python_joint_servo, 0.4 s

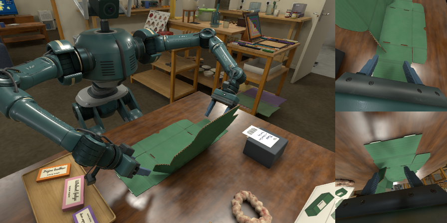R joints 104 46 -125 78 -30 59 -88, 530 -198 818, -2 66 -75, -100 -5 -2, 69. L joints 106 49 -125 80 -31 57 -90, 529 211 824, 2 -65 -76, -100 6 -7, 69. Torso joints 257. Base. Camera 911 -438 1314, -61 58 -54, 68 73 2
right.servo_j([1.820, 0.805, -2.174, 1.362, -0.520, 1.023, -1.538])
right.gripper.move(0.069)
left.servo_j([1.844, 0.849, -2.179, 1.394, -0.542, 1.002, -1.566])
left.gripper.move(0.069)
torso.move(0.257)
base.move(0.000, 0.000, 0.000)

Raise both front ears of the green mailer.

right.servo_j([1.962, 0.811, -2.190, 1.754, -1.014, 0.979, -1.744])
right.gripper.move(0.086)
left.servo_j([1.965, 0.873, -2.168, 1.796, -1.071, 0.969, -1.756])
left.gripper.move(0.087)
torso.move(0.256)
